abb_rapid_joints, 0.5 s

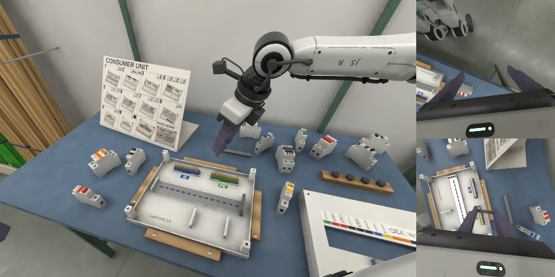R joints 113 52 -105 113 -81 70 26, 471 -171 141, 22 21 -95, 57 -82 -5, 47. L joints 115 77 -98 119 103 -102 43, 360 353 163, 0 0 -100, 0 100 0, 128. Torso joints 346. Base. Camera 150 -26 472, 71 -23 -67, -30 -95 0
T_ROB_R: MoveAbsJ [113.2,51.6,-105.5,112.9,-80.9,70.3,25.7], vmax, fine, tool0;
T_ROB_R: g_MoveTo 46.8;
T_ROB_L: MoveAbsJ [115.4,76.9,-98.3,119.0,103.1,-101.7,43.0], vmax, fine, tool0;
T_ROB_L: g_MoveTo 128.0;
Set_torso [346.2];
Set_base [0.0,0.0,0.0];

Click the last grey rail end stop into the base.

T_ROB_R: MoveAbsJ [108.1,30.1,-102.5,102.5,-78.0,65.8,20.3], vmax, fine, tool0;
T_ROB_R: g_MoveTo 36.8;
T_ROB_L: MoveAbsJ [115.5,77.0,-98.3,119.0,103.1,-101.7,43.0], vmax, fine, tool0;
